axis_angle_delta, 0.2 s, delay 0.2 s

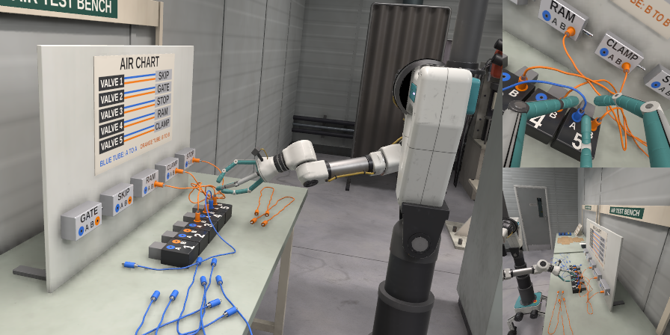R 568 -418 127, 88 1 -48, 2 -100 1, 26, tips 0 -19 200, 17 10 199, -17 9 199. Base. Camera 153 1034 607, 21 -94 -26, -97 -23 7

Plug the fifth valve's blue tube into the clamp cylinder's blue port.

position: -1.0 5.2 4.6; rotation: -0.67 0.26 0.70 17.5; gripper: 2.6; thumb: 0.0 0.0 0.0; index: 0.0 0.0 0.0; middle: 0.0 0.0 0.0
base: 0.0 0.0 0.0
